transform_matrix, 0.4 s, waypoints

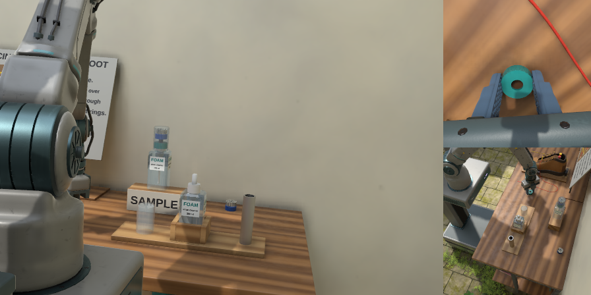R 490 147 15, 0 0 -100, 66 75 0, 33. Base. Camera -476 -312 396, 98 12 -17, 14 -99 8
matrix: -0.752 0.659 -0.003 0.490 0.659 0.752 -0.001 0.147 0.002 -0.002 -1.000 0.015; gripper: 0.033
base: 0.000 0.000 0.000

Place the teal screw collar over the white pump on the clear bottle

matrix: -0.750 0.662 -0.004 0.490 0.662 0.750 -0.002 0.147 0.002 -0.005 -1.000 0.021; gripper: 0.023
